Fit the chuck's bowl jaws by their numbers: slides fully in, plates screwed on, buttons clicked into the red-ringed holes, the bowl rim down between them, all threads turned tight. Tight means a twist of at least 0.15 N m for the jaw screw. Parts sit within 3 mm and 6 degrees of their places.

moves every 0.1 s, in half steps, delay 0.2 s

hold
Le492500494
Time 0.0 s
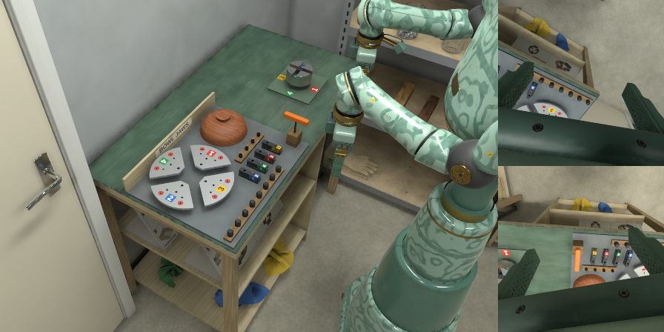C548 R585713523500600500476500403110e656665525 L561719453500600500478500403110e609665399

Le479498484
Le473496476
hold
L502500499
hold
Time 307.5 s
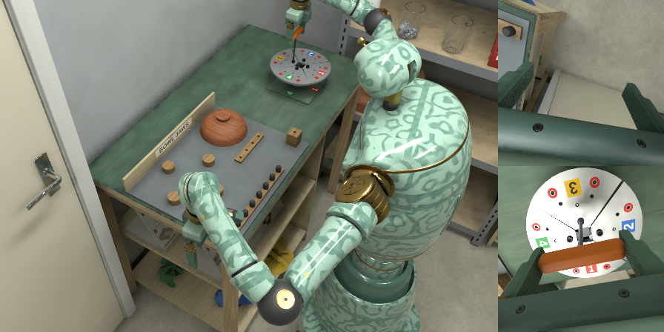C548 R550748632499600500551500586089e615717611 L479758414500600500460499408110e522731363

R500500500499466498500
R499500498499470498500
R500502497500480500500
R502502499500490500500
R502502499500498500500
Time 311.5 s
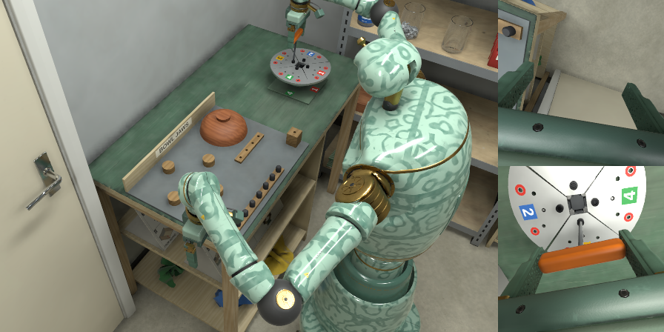C548 R550750632499600499451499413089e618708610 L479758414500600500460499408110e522731363

R500498500500540500500
R500498500501538502500
R502498499501538502500
R501498502501530502500
R501498502500520500500
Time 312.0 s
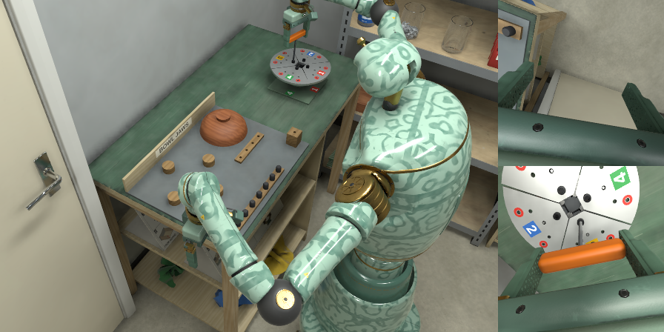C548 R550750632499600500424499434089e618707610 L479758414500600500460499408110e522731363

R502498499500496500500
hold
hold
hold
hold
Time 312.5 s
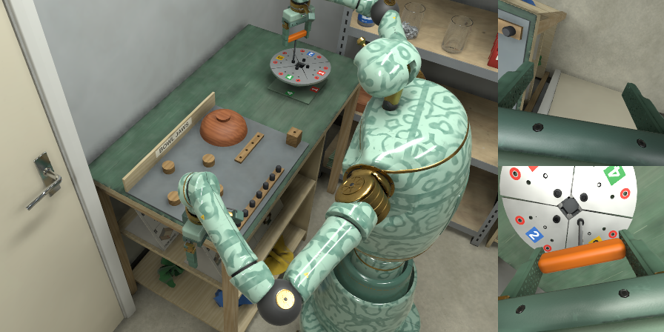C548 R550750631499600500419499442089e618707610 L479758414500600500460499408110e522731363

hold
R500496500
R500492500
R502488499
R502488499
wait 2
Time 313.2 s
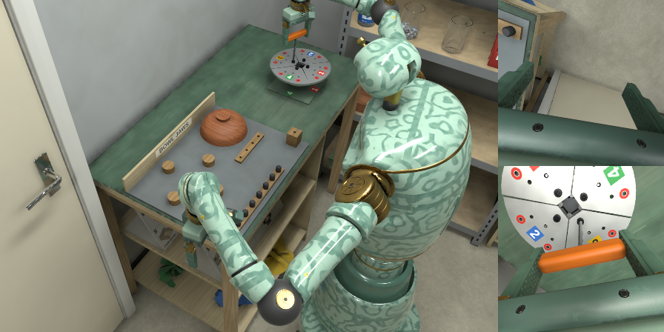C548 R550748631499600500419499442089e618706609 L479759414500600500460499408110e522731363

hold
R502488499500496500500
R502478499500486500500
R502480496500460500500
R502490493502434499500
R504496492502416499500
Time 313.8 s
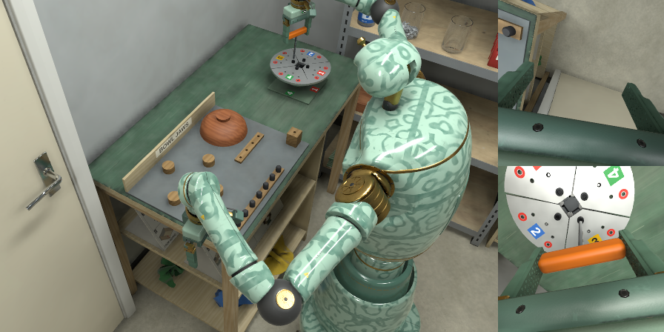C548 R550746631499600500421499439089e618705609 L479758414500600500460499408110e522731363

R502496490500406500500
R502496490500400500500
R504496492502400499500
R504496492502400499500
R502496490500400500500
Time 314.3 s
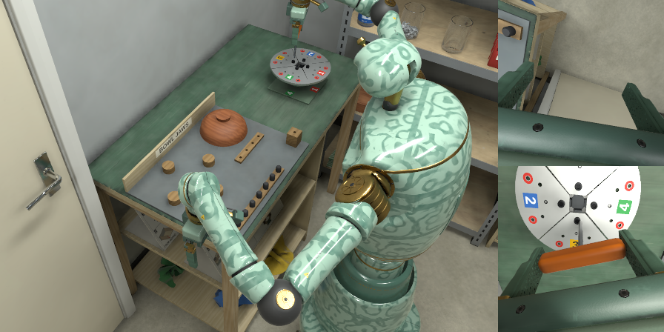C548 R550744629499600500493500400089e618708610 L479758414500600500460499408110e522731363

R502498490499400498500
R502498490502400499500
R502496490502400499500
R502496490500400500500
R502496490499400498500
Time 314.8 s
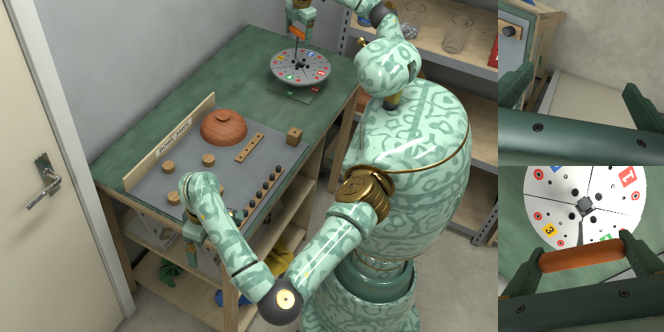C548 R551744627499600500567501426089e618711610 L479758414500600500460499408110e522731363

R504498492500400500500
R502496490500400500500e498504501
R502496490500400500500
R502496490500400500500
R504498492500400500500e498504501
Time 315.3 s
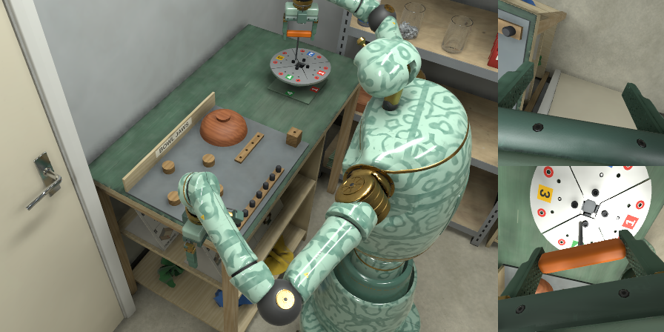C548 R551743625499600500599501516089e618713611 L479758414500600500460499408110e522731363

R504496492499398498500e500500500
R504494492500400500500e500496500
R502496490500408500500e503498500
R504498492500420500500e503496500
R503498495500442500500
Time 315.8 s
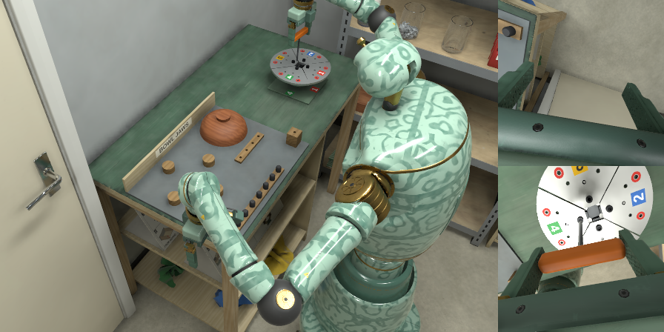C548 R552742623500600500556500583089e618714611 L479758414500600499460499408110e522731363

R500496497500464500500
R502498499500482500500
hold
hold
hold
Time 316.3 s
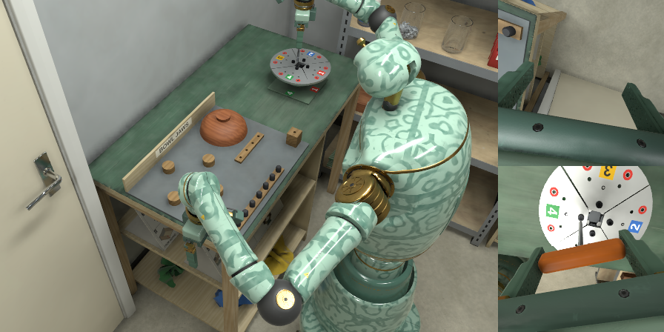C548 R552742622500600500513500599089e618714611 L479758414500600500460499408110e522731363

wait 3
R502502499500490500500
R502504499500478500500
R502508499500458500500
R502510499500442500500e503504500
R502514499501434502500e506506501
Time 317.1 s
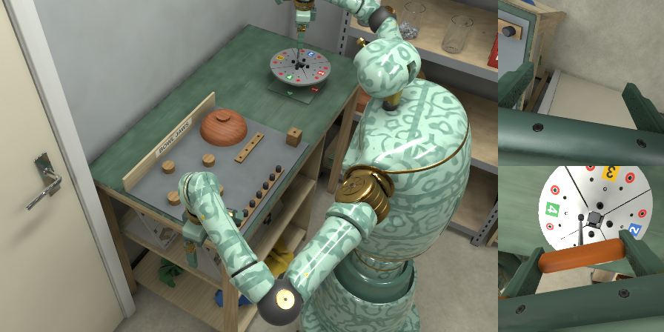C548 R552743622500600500505500600089e618715611 L479758414500600500460499408110e522731363

R502514499500436503500
R502518499498456501500
R501520502500478500500
R500516500
R502508499
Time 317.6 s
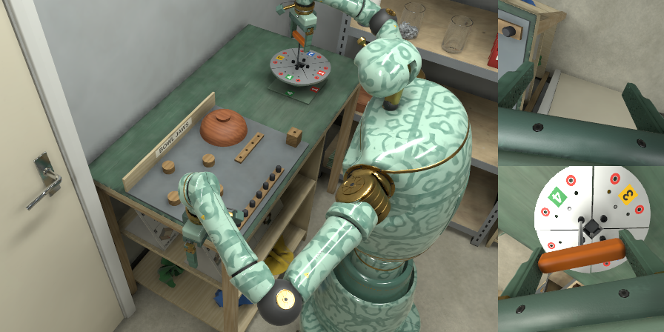C548 R552747621499600500456500590089e620717611 L479759414500600500460499408110e522731363

R502506499500506500500
R500506500500514500500
R500504500500520500500
R502502499498520501500
R502498499498520501500
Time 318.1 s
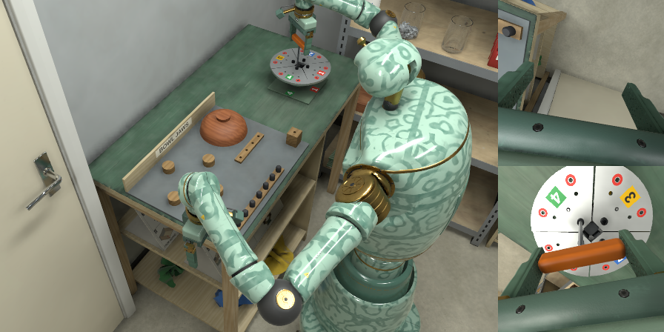C548 R552750622499600501457499590089e620719611 L479758414500600500460499408110e522731363

R502498499500518500500
hold
R502498499500504500500
hold
hold
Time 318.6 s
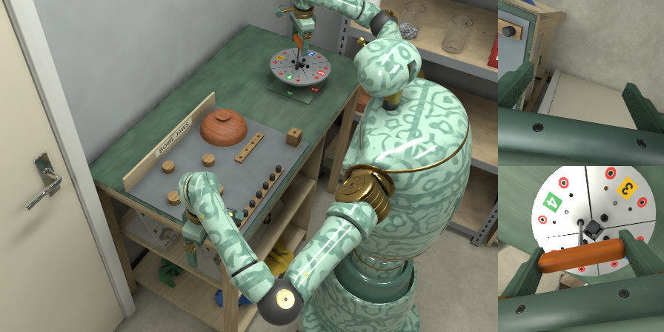C548 R552750622499600501472499596089e620718611 L479759414500600499460499408110e522731363

R500498500500522500500
R500498500500548500500
R502498499500574500500
R502498499500592500500
R502498499500602500500
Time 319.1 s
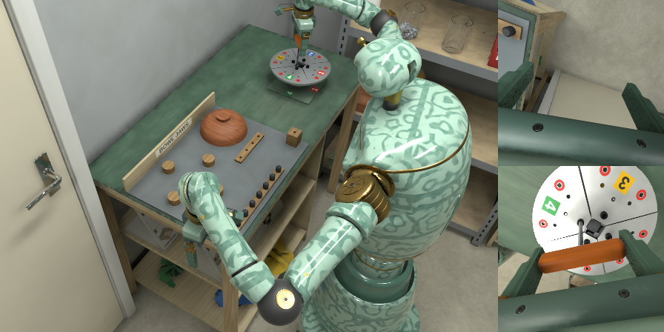C548 R552750622499600501495499600089e621718611 L479758414500600500460499408110e522731363

R502498499500606500500
R502498499500606500500
R502498499500606500500
R502498499500606500500
R502498499500606500500
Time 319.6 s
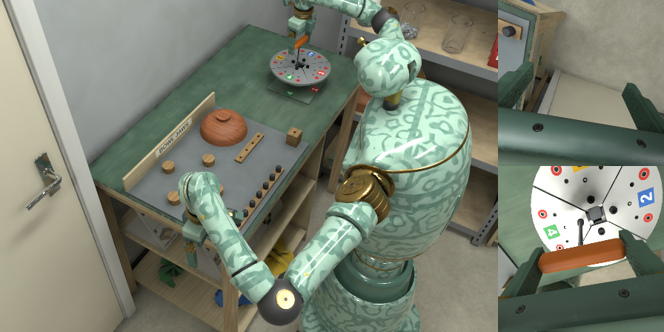C548 R552750622500600501570499571089e621715611 L479758414500600499460499408110e522731363

R502498499500606500500
R502498499500606500500
R503498500500606500500
R503498500500602500500e503484500
R502498499500584500500
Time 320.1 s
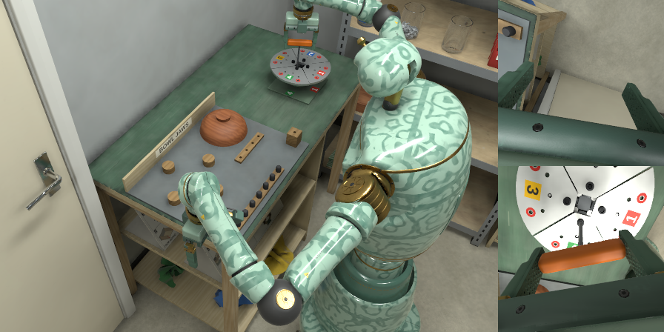C548 R552750622501600501597499475089e621712610 L479758414500600499460499408110e522731363

R500498500500566500500
R500498500500550500500
R502498499500544500500
R502498499501540502500
R503498500500538500500
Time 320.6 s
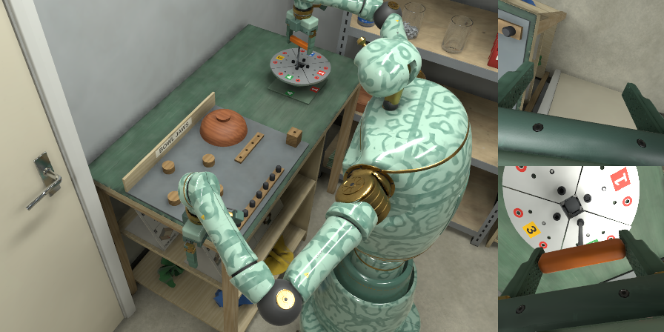C548 R552750622501600499565499424089e622710610 L479758414500600500460499408110e522731363

R501498502500538500500
R500498500500538500500
R502498499500538500500
R502498499500538500500
R502498499500538500500
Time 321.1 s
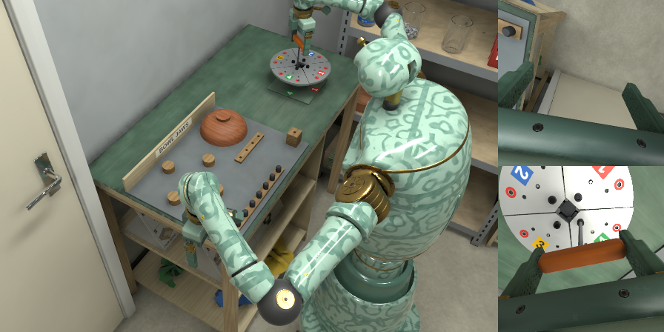C548 R552750621501600499535499406089e622710610 L479758414500600500460499408110e522731363

R502498499500538500500
R502498499500538500500
R501498502500538500500
R501498502500530500500
R500498500500520500500
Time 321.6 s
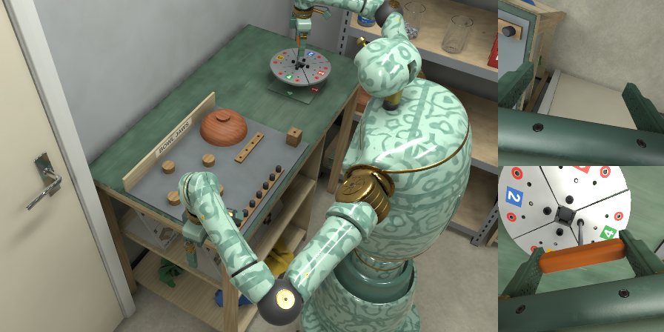C548 R552750621500600499501499400089e622709610 L479758414500600500460499408110e522731363

R502498499500514500500
R502498499500500500500
hold
hold
hold
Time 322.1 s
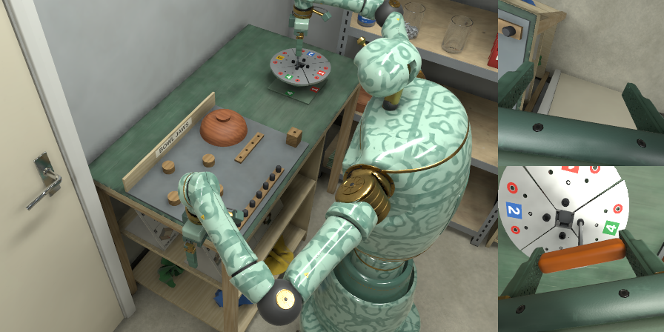C548 R552750621500600499486499401089e622709610 L479758414500600500460499408110e522731363

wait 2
R500498500
R500494500
R502490499
R502488499
R503490500
hold
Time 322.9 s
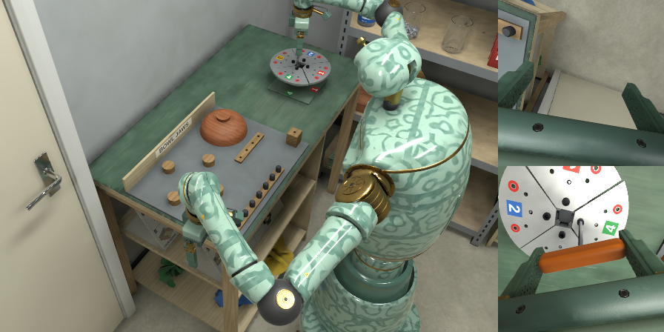C548 R552749621500600499487499401089e622708610 L479759414500600500460499408110e522731363

R500498500
hold
hold
R501496492500498500500
R500492482500492500500
R497486461500482500500
